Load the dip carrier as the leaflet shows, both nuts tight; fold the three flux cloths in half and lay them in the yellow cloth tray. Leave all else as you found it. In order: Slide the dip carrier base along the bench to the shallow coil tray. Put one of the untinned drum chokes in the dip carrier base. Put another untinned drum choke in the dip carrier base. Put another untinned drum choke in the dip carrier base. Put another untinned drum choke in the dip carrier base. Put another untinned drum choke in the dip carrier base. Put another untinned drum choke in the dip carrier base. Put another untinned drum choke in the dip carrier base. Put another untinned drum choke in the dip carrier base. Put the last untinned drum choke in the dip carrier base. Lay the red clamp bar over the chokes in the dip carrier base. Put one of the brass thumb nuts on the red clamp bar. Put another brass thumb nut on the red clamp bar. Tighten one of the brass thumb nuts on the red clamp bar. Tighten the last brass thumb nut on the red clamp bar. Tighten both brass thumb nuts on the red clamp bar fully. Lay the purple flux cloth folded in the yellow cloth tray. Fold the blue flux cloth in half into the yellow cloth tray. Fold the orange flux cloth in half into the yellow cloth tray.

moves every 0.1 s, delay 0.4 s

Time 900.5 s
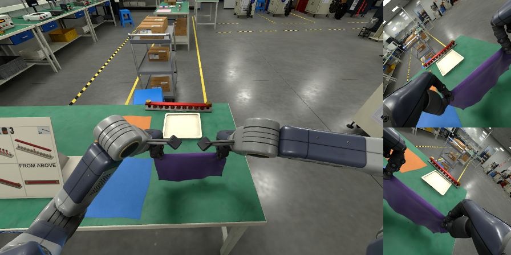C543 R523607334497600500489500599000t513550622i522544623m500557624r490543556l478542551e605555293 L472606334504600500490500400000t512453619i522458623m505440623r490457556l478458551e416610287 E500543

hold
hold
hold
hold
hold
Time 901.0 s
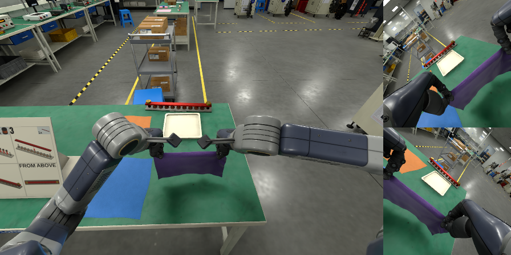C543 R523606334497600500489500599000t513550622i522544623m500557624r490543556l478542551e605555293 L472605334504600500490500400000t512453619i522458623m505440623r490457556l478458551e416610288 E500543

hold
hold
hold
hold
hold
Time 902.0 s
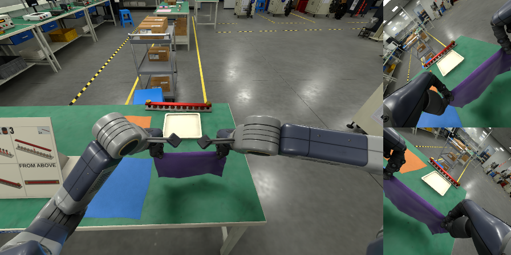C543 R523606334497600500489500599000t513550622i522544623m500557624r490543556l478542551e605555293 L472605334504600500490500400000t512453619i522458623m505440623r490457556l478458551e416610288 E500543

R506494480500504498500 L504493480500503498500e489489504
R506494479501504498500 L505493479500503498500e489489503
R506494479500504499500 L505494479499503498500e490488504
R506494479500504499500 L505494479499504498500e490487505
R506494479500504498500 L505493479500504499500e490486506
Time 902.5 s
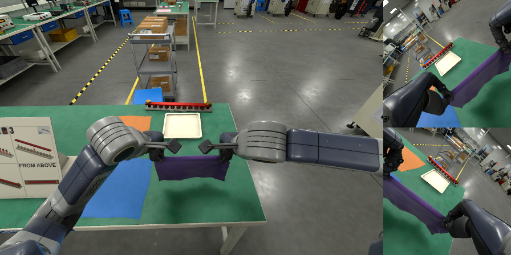C543 R525604328498600500492500600000t513550622i522544623m500557624r490543556l478542551e606553292 L473603328505600500486500401000t513453619i522458623m505440623r490457556l478458551e414608289 E500543

R505495482500503498500 L504494481500503499500e490484506
R504496485500503499500 L503495485499502499500e490485505
R504497488 L502496489499502499500e492488503
R503497492500502499500 L502497491e494491502
Le497495501
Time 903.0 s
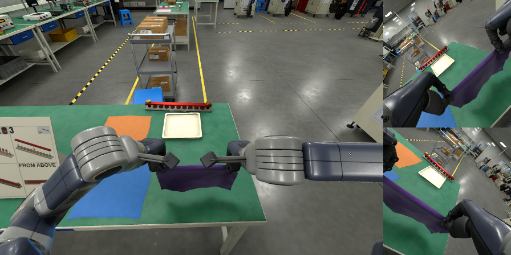C543 R528601317500600501500499600000t513550622i522544623m500557624r490543556l478542551e606549291 L477600317509600499480501402000t513453619i522458623m505440623r490457556l478458551e409601292 E500543

R500500498
hold
hold
hold
hold
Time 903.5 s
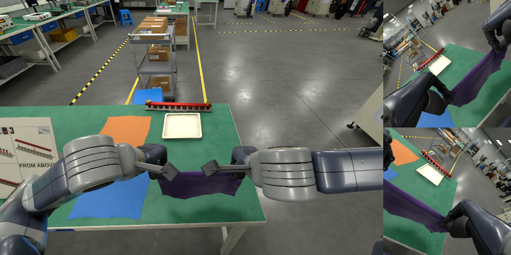C543 R530600312502600501504499600000t513550622i522544623m500557624r490543556l478542551e606547292 L478599312510600498477501403000t513453619i522458623m505440623r490457556l478458551e405595294 E500543

hold
B500501500
B500505500
B500510500
B500515500
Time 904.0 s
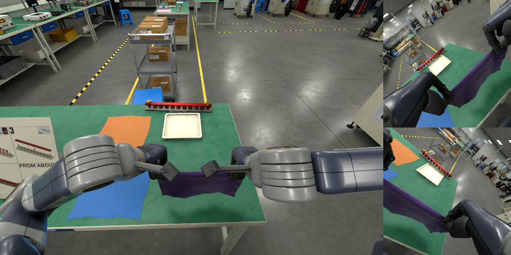C543 R529600312502600501504499600000t513550622i522544623m500557624r490543556l478542551e606547292 L478599312510600498477500403000t513453619i522458623m505440623r490457556l478458551e405595294 E500543

B500519500
B499523500
B499528500
B500532500
B500536500
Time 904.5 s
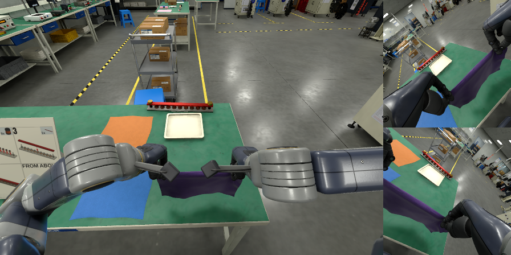C543 R529600312502600501504499600000t513550622i522544623m500557624r490543556l478542551e605547292 L478599312510600498477500403000t513453619i522458623m505440623r490457556l478458551e405595294 E500543

B499539500
B499543500
B499547500
B499551500
B499554500
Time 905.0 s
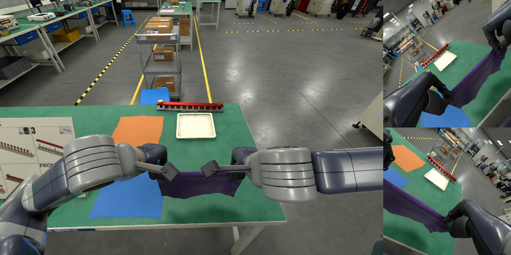C543 R529600312502600501504499600000t513550622i522544623m500557624r490543556l478542551e605547292 L478599312510600498477500403000t513453619i522458623m505440623r490457556l478458551e405595294 E500543

B499557501
B499560501
B499562500
B499564500
B499566500
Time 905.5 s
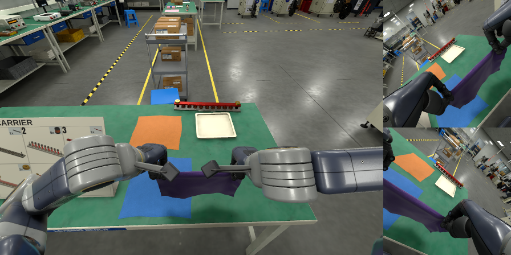C543 R529600312502600501504499600000t513550622i522544623m500557624r490543556l478542551e605547292 L478599312510600498477500403000t513453619i522458623m505440623r490457556l478458551e405595294 E500543

B499569500
B499570500
B499571500
B499573500
B499574500
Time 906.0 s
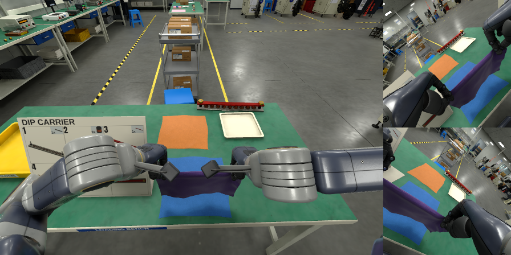C543 R529600312502600501504499600000t513550622i522544623m500557624r490543556l478542551e605547292 L478599312510600498477500403000t513453619i522458623m505440623r490457556l478458551e405595294 E500543

B499574500
B499573500
B499573500
B499573501
B499573501
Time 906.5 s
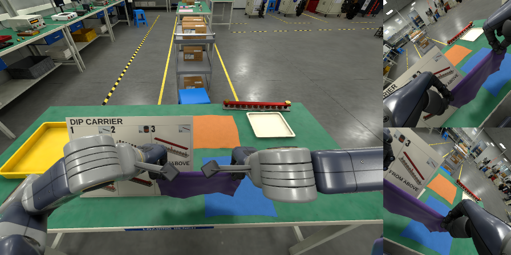C543 R529600312502600501504499600000t513550622i522544623m500557624r490543556l478542551e605547292 L478599312510600498477500403000t513453619i522458623m505440623r490457556l478458551e405595294 E500543

B499572500
B498571500
B498569500
B499567500
B499565500
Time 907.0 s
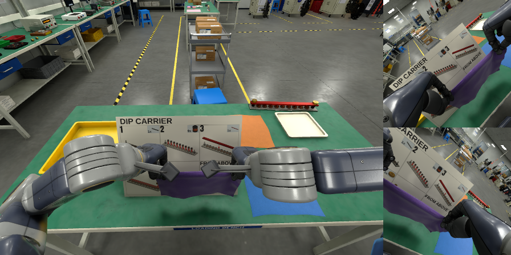C543 R529600312502600501504499600000t513550622i522544623m500557624r490543556l478542551e606547292 L478599312510600498477500403000t513453619i522458623m505440623r490457556l478458551e405595294 E500543

B499563500
B499561500
B500558500
B499555500
B499552500
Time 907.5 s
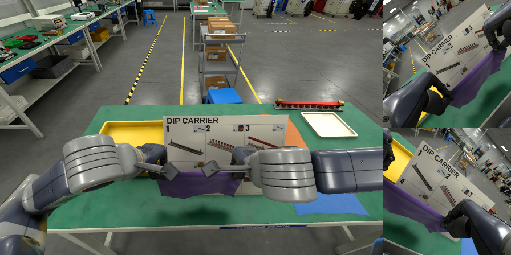C543 R530600312502600501504499600000t513550622i522544623m500557624r490543556l478542551e606547292 L478599312510599498477500403000t513453619i522458623m505440623r490457556l478458551e406595294 E500543

B499548500
B500544500
B499541500
B499538500
B500533500
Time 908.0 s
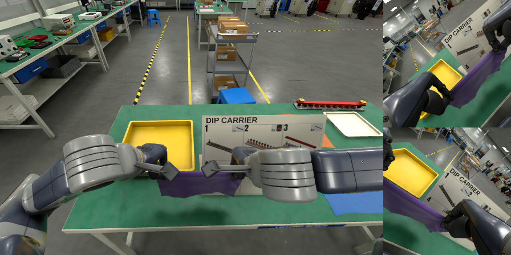C543 R530600312502600501504499600000t513550622i522544623m500557624r490543556l478542551e606547292 L478599312510599498477500403000t513453619i522458623m505440623r490457556l478458551e406595293 E500543

B500529500
B499525500
B499520500
B500515500
B500511500
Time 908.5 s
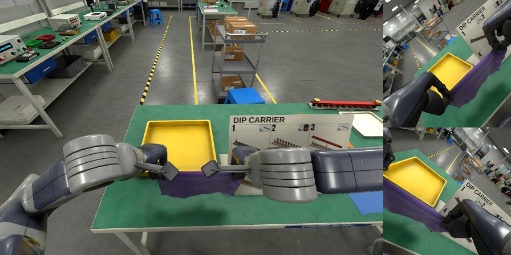C543 R530600312502600501504499600000t513550622i522544623m500557624r490543556l478542551e606547292 L478599312510599498477500403000t513453619i522458623m505440623r490457556l478458551e406595294 E500543

B500507500
hold
hold
L501499499
hold
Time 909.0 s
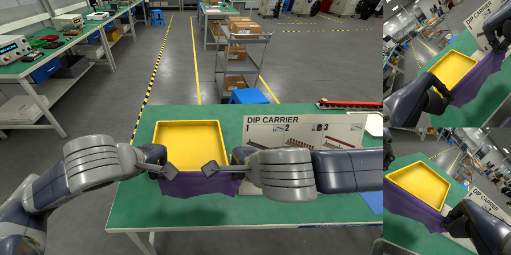C543 R530600312502600501504499600000t513550622i522544623m500557624r490543556l478542551e606547292 L478599312510599498477500403000t513453619i522458623m505440623r490457556l478458551e406595294 E500543

hold
L499500499
hold
hold
hold
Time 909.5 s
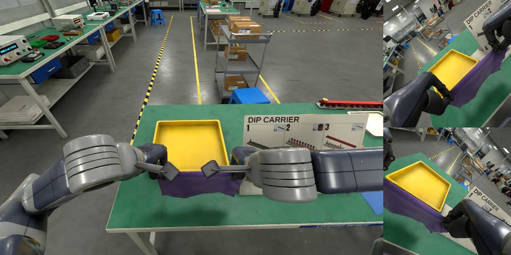C543 R529600312502600501504499600000t513550622i522544623m500557624r490543556l478542551e605547292 L478598312510600498477500403000t513453619i522458623m505440623r490457556l478458551e405595294 E500543

hold
R499499504 L498499504e495498498
R498499509501500500500 L497499509501500500500e490494496
R496500515502500500500 L496499515502500500500e485490495
R495499520502500500500 L495499520502499499500e482486494
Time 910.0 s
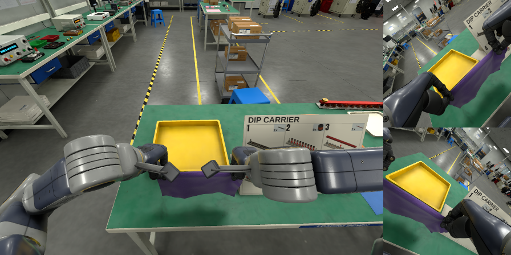C543 R530600312502600501504499600000t513550622i522544623m500556624r490543556l478542551e606547292 L478599312510600498477500403000t513453619i522458623m505440623r490457556l478458551e406595294 E500543

R495499526502500500500 L494499526502499499500e482486493
R494499531503500500500 L493499530503499499500e487493492
R493499533503500500500 L493498532504499499500e493499494
R493499533504500500500 L492498533504499499500e496501495
R494498533504499500500 L492498533503499499500
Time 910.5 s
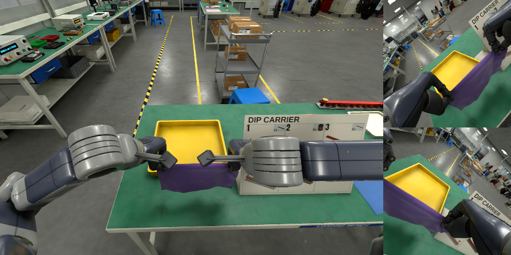C543 R528599320502600503504497600000t513550622i522544623m500556624r490543556l478542551e605547293 L477598320510599500478503403000t513453619i522458623m505440623r490457556l478458551e400591292 E500543

R494499532503499500500 L493499532503499499500
R494499533503500500500e491502508 L493499532504499499500e504507499
R493499533504500500500e490502509 L493498532504499499500
R494498533504500500500e491502508 L493498532504499499500
R494499533504500500500e491502508 L493498533504499500500
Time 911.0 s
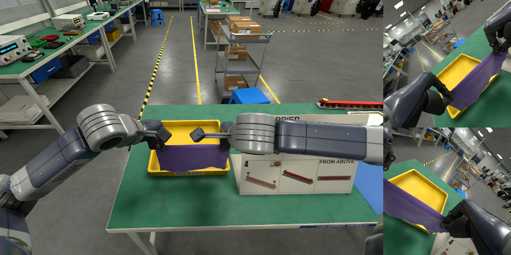C543 R524599338502600508503492600000t513550622i522544623m500556624r490543556l478542551e601548297 L473598338512599505479508403000t513453619i522458623m505440623r490457556l478458551e396589290 E500543

R494499533504500500500 L493499533503499500500
R495501533504500500500 L494500532503499499500
R496503533504500500500 L496502532504499499500
R498504533504500500500e491506507 L497504533504499499500
R498504533504500500500e490504507 L497504533504499499500
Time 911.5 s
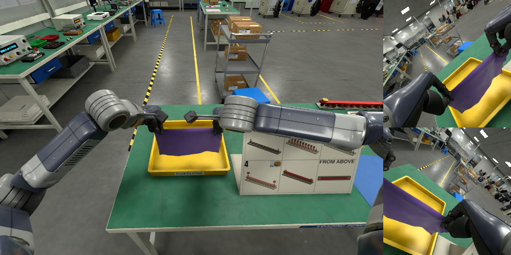C543 R521599356502599514504486599000t513550622i522544623m500556624r490543556l478542551e596549301 L470597356513599511480514403000t513453619i522458623m505440623r490457556l478458551e398590290 E500543

R498504533504499500500e487505508 L497504532504499499500
R498505533504499500500 L496504532504500500500
R498505533504500500500 L497503533504500500500
R499504534504500500500 L497503533504499499500e509495509
R499504533504500500500 L497504532504499499500e510495509
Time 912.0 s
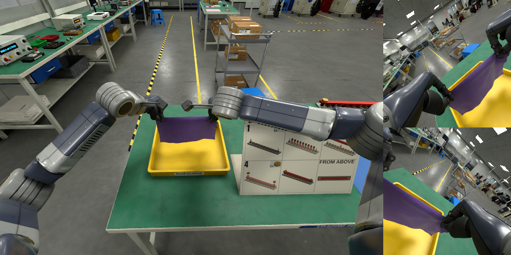C543 R519600374502598520503480598000t513550622i522544623m500556624r490543556l478542551e590552305 L468599374515597517482520404000t512453619i522458623m505440623r490457556l478458551e401590293 E500543

R498504533504500500500 L497504532504499499500e511496509
R498505532504500500500 L497503532504499499500e512495510
R499505528504500500500 L498503528504500500500
R499503523 L498502523504500500500
R500502518503500499500 L498502516
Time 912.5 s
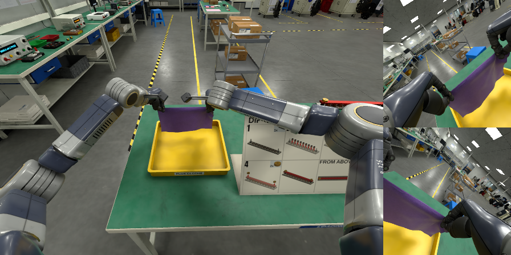C543 R518603392502597526503474597000t513550622i522544623m500556624r490543556l478542551e583556309 L467602392516596523482525405000t512453619i522458623m505440623r490457556l478458551e406588298 E500543

R500501512 L498501511
L499499506501499500500
L500499501
R501499499
hold
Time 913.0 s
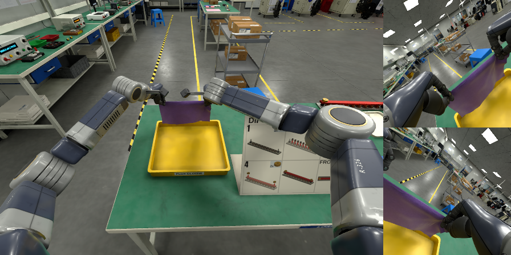C543 R517605406503595530503470595000t513550622i522544623m500556624r490543556l478542551e575559312 L466604405516595527483530406000t512453619i522458623m505440623r490457556l478458551e411586302 E500543

hold
hold
hold
hold
hold
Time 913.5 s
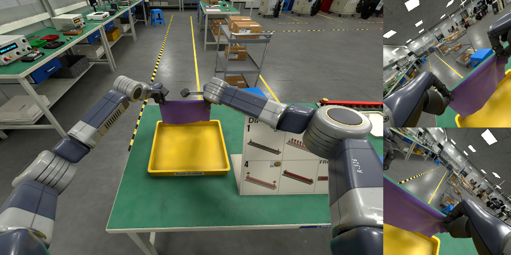C543 R517605407503595531503469595000t513550622i522544623m500556624r490543556l478542551e574559313 L466603406516595528483531406000t512453619i522458623m505440623r490457556l478458551e412585303 E500543

hold
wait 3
R501504495500501501500 L501504493
R502510490500503501500e501503500 L501509489
R501513491501503500500e500504500 L501512491
R500513495501503500500 L500513495
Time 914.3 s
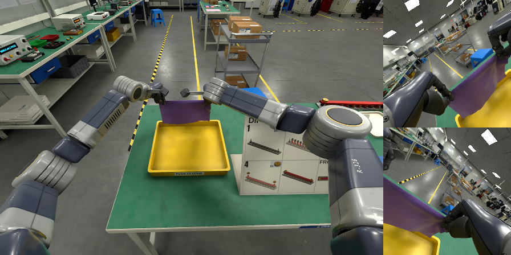C543 R517605407503595531503469595000t513550622i522544623m500556624r490543556l478542551e574559313 L466604406516595528483531406000t512453619i522458623m505440623r490457556l478458551e412586303 E500543

R500513497500504500500 L500514497e500506496
R501512498500504500500 L500511497e500503496
R501510496500503500500 L500510495e500505496
R501509494500503500500 L500509494e500507496
R501508494 L500507495501500500500e499506496
